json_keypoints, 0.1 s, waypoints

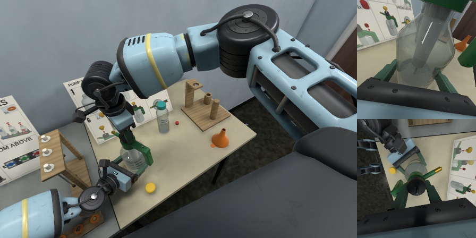R 497 0 973, 2 -1 -100, 95 30 1, 44. L 495 4 804, 59 -72 -36, -77 -64 1, 91. Base. Head -24 47. Camera 146 -33 1384, 62 -28 -74, -41 -91 0
{"right": {"points": [495.1, 1.4, 1093.4, 466.7, -9.6, 973.0, 527.5, 9.9, 973.8]}, "left": {"points": [423.8, 90.3, 848.0, 451.7, -31.5, 804.7, 537.5, 39.1, 804.0]}, "base": [0.0, 0.0, 0.000], "head": [-0.422, 0.829]}

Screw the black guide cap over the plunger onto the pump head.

{"right": {"points": [495.3, 2.7, 1089.6, 475.9, 15.6, 968.8, 521.4, -13.6, 970.5]}, "left": {"points": [423.9, 91.0, 847.9, 454.2, -28.8, 804.8, 535.0, 37.4, 804.1]}, "base": [0.1, 0.6, 0.000], "head": [-0.406, 0.829]}
